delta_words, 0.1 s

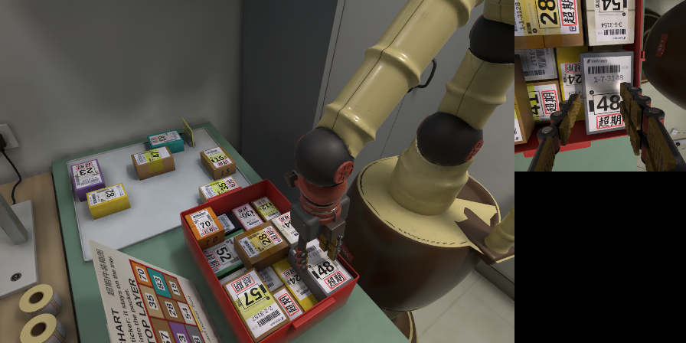R 147 526 360, 15 98 9, 84 -17 52, 53. Base. Camera 672, 3 65 76, 100 -5 0

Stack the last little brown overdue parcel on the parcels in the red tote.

R left 9 up 28 away 13 tipnear 4 tipleft 6 open 38 B500500500
